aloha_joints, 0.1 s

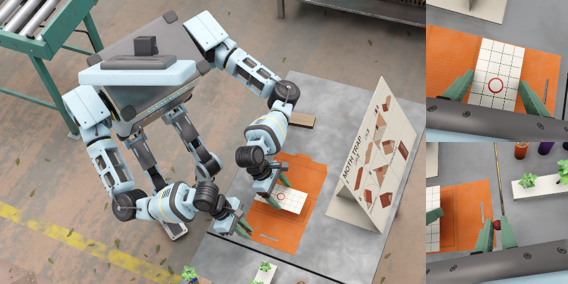R joints 95 12 -44 80 -135 86 10, 684 -51 96, 46 31 -83, 57 -82 0, 14. L joints 106 19 -70 88 -135 104 87, 632 128 65, 41 24 -88, 50 -86 -1, 81. Torso joints 332. Base. Camera 1449 -441 1787, -54 24 -81, 57 81 -13
[1.854, 0.339, -1.225, 1.540, -2.362, 1.818, 1.522, 0.74, 1.664, 0.206, -0.763, 1.390, -2.351, 1.509, 0.178, 0.13, 0.332, 0.000, 0.000, 0.000]

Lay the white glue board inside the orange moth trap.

[1.856, 0.349, -1.253, 1.527, -2.349, 1.769, 1.525, 0.72, 1.665, 0.205, -0.763, 1.389, -2.352, 1.510, 0.179, 0.10, 0.331, 0.000, 0.000, 0.000]
